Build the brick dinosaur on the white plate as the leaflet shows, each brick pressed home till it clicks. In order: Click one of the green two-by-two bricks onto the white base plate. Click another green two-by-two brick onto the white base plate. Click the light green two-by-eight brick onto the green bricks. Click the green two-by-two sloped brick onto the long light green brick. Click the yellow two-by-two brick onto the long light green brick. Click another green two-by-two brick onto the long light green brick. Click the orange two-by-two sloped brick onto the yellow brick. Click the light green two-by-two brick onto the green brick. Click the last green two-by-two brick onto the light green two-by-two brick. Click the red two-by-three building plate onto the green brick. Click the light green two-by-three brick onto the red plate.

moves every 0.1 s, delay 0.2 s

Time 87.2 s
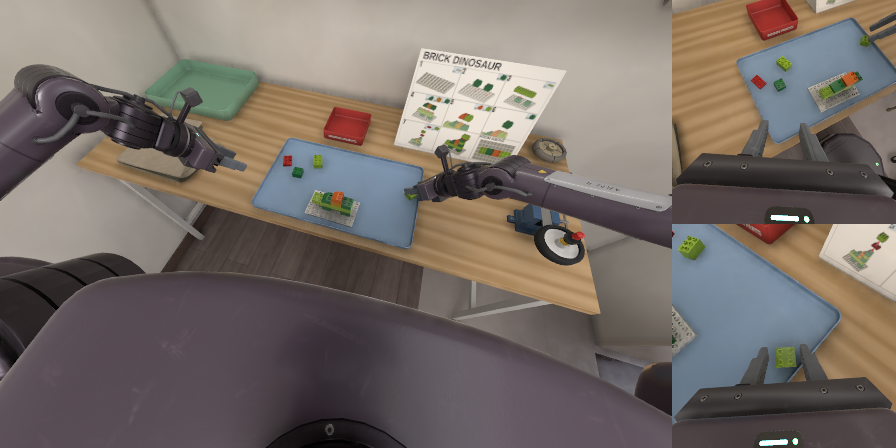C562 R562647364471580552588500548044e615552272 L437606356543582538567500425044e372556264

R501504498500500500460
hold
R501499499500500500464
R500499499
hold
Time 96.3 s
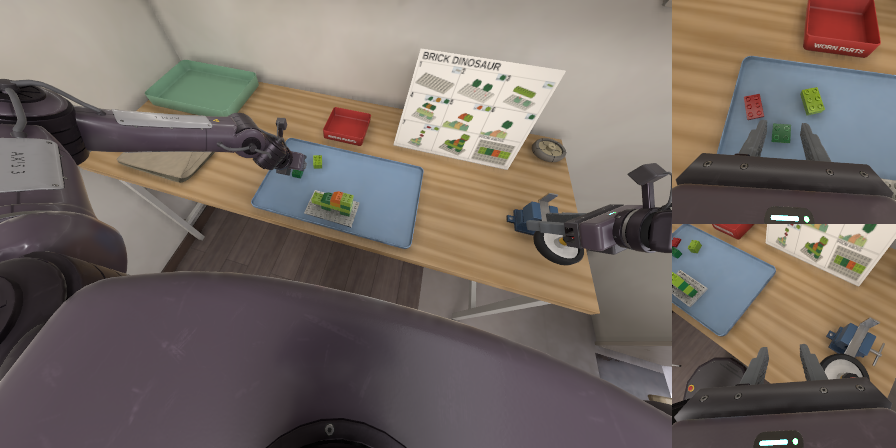C562 R611607313480582554594500535045e624553201 L466643388514580558597501475048e399547314

L499499500
L499501500
L499510500500500499500
L498519500
L498520500
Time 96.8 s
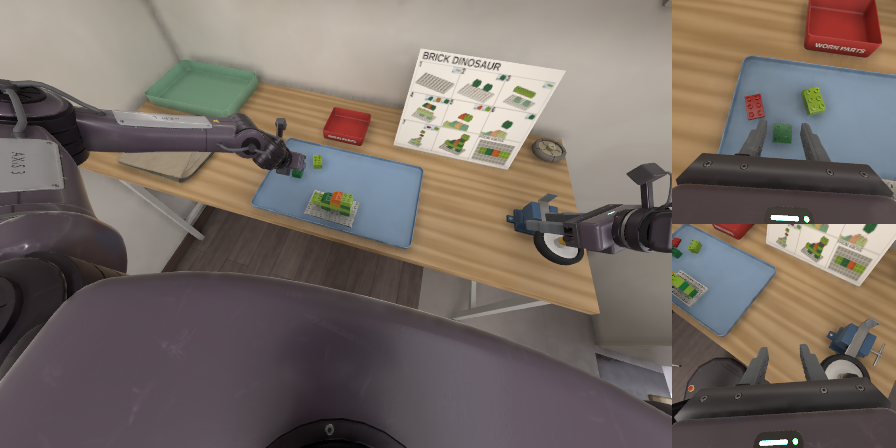C562 R610607313480582554594500535045e624553201 L465644388514580558597500475048e399547314

L499515499500501500460
L500509499500501500460
L499504499500500500460
hold
hold
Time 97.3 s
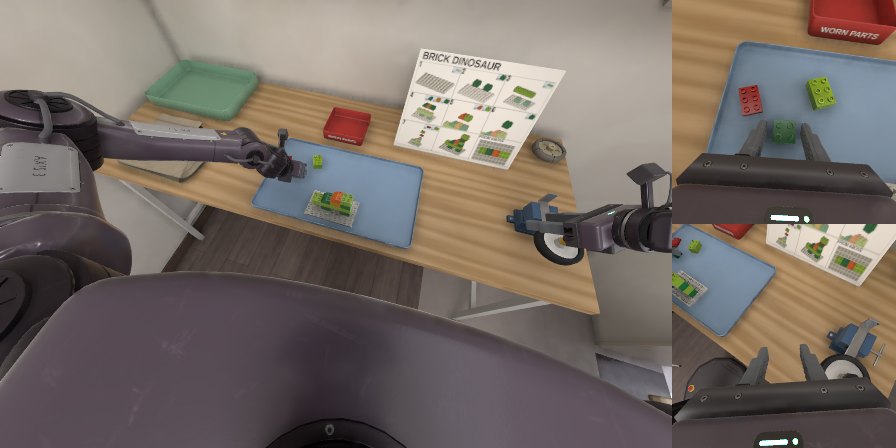C562 R610607313480582554594500535045e624553201 L465652388515581557597500475048e401551315

L499499499500500500468
hold
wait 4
L500489499
L501478498
L505467493
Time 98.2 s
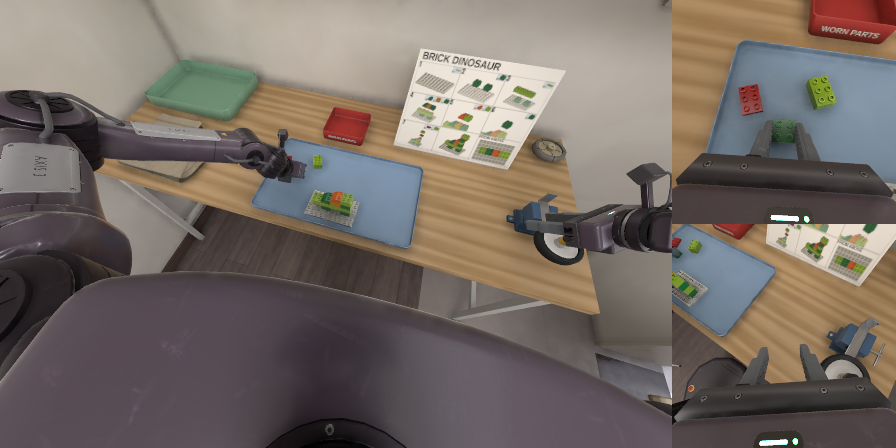C562 R611607313480582554594500535045e624553201 L465652388515581557597500475030e401551315

L511460486
L518461477500501500500e497484499
L525467470500502500500
L529475466
L531482464500501500500
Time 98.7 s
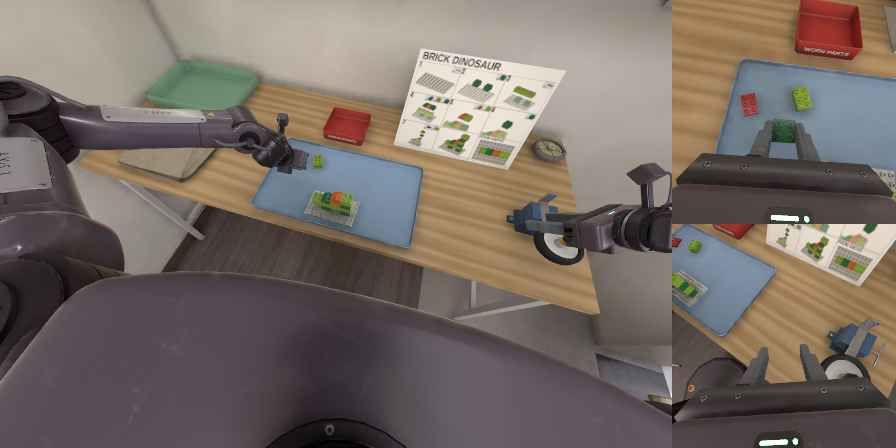C562 R611606313480582554594500535045e625553201 L470635382516580557597500474030e397544312

L532488463500502500500
L533491462
L533494461500501500500e532495520
L532497461500502500500
L530500464
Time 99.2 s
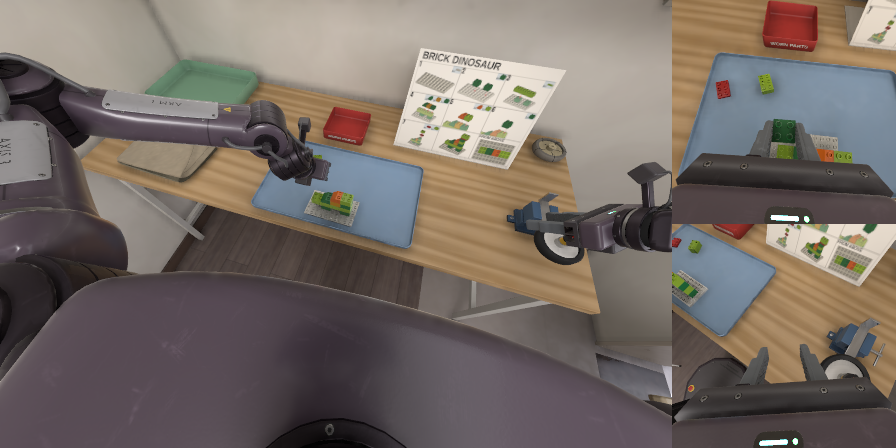C562 R611606313480582554594500535045e625553201 L487625363517580557596500471030e404541317

L526502468500501500500
L520504475500501500500
L514505482500501500500
L507505489500501500500
L503505494
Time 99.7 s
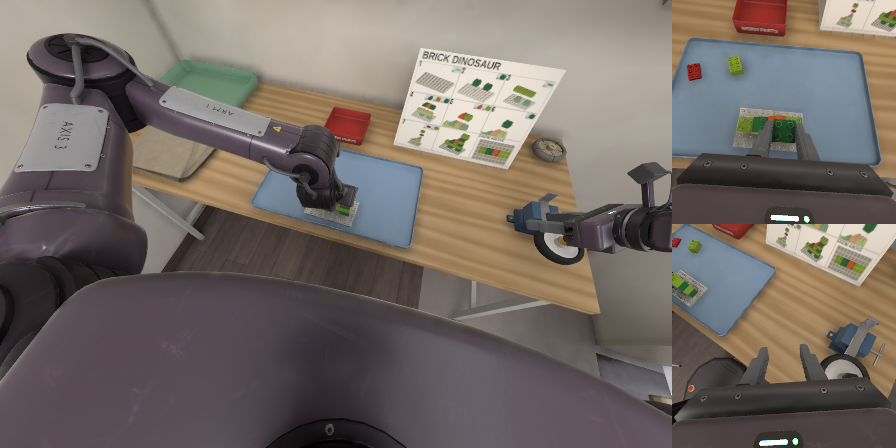C562 R610606313480582554594500535045e624553201 L503625345519580557595500468030e423542326

L500504497
hold
L499500499
hold
hold
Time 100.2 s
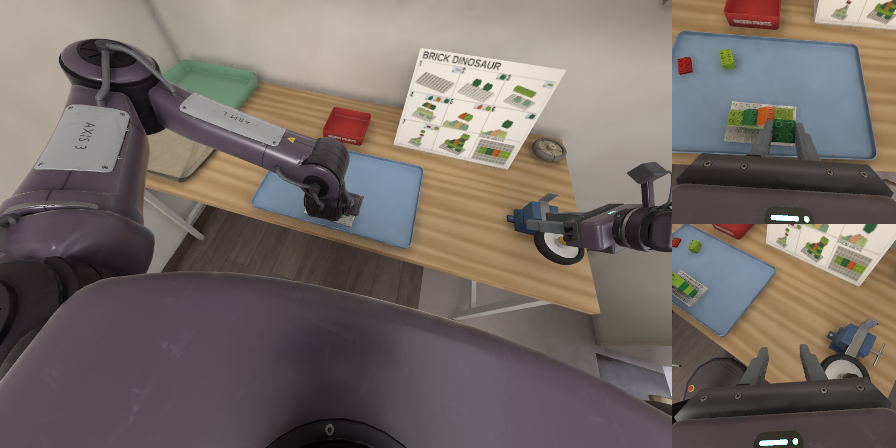C562 R610606313480582554594500535045e624553201 L505628342519580556595500468030e427543328

hold
L501499506
L503500512
L504501513500501500500
L503503511
L501505507
L499506502
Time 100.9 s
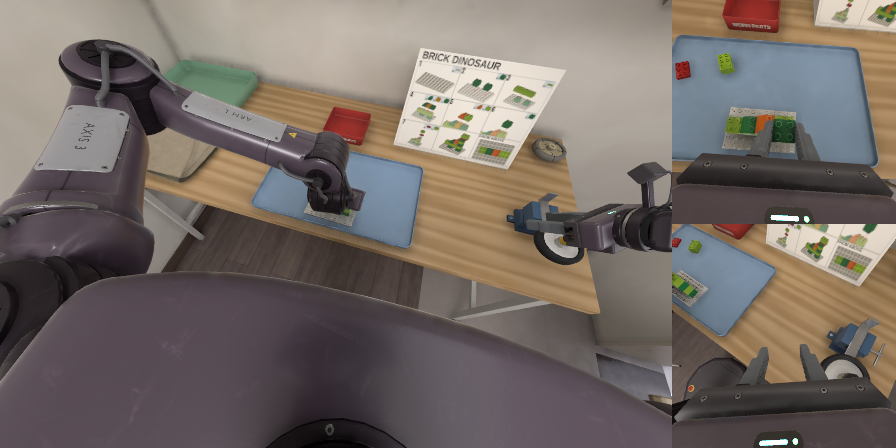C562 R610606313480582554594500535045e624553201 L507628346519580556594500467030e427543327

L499504501
L499502502
L500502501
L501502500
L500503499
